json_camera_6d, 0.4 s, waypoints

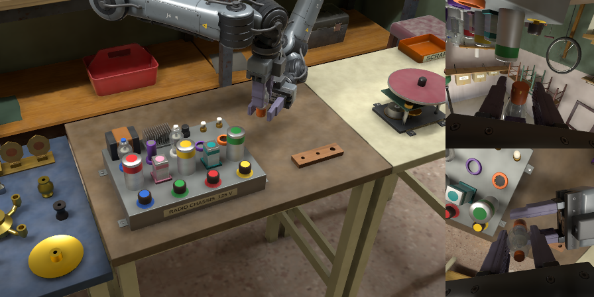R 95 -124 1217, -1 76 65, 47 -57 68, 33. L 95 -92 1245, -47 56 -68, 88 31 -35, 41. Base. Camera 880, 2 -77 -64
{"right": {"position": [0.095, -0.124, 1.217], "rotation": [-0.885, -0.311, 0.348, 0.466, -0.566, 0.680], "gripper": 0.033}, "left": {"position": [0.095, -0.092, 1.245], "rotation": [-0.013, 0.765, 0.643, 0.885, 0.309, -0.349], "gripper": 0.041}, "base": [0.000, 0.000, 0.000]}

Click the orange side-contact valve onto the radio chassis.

{"right": {"position": [0.093, -0.123, 1.217], "rotation": [-0.886, -0.308, 0.345, 0.463, -0.567, 0.681], "gripper": 0.000}, "left": {"position": [0.104, -0.103, 1.261], "rotation": [0.011, 0.745, 0.667, 0.884, 0.304, -0.354], "gripper": 0.041}, "base": [0.000, 0.000, 0.000]}
